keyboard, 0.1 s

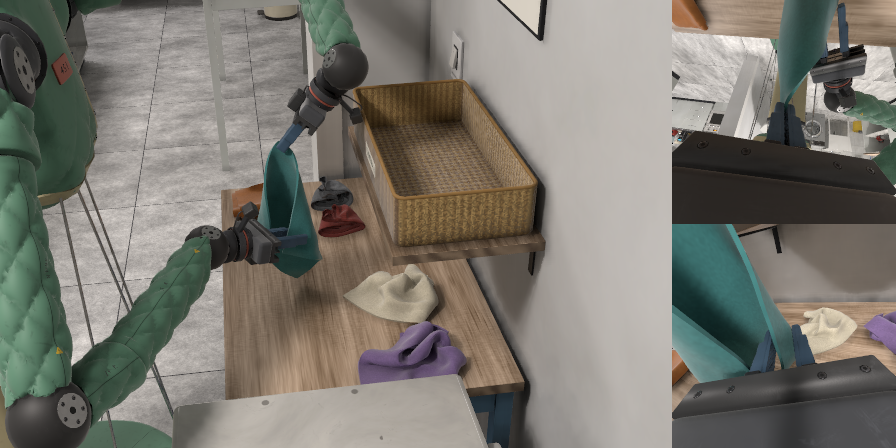R -111 912 1463, 81 23 53, 55 0 -84, 23. L -129 728 1518, -62 79 4, -8 0 -100, 3. Base. Camera 1871, -2 52 86, 100 3 0

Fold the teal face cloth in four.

R> a1 f5 s1 x1 L> x3
